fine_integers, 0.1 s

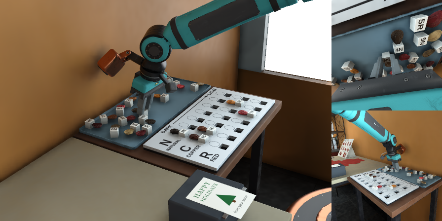R 725 -45 30, 26 -10 -96, 37 93 0, 21. Base. Camera 408 996 589, 21 -86 -46, -98 -22 -3
72486,-4527,2955,5329,28138,-769,2098,0,0,0

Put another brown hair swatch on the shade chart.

72060,-4509,5226,5326,28139,-766,1100,-1,0,0
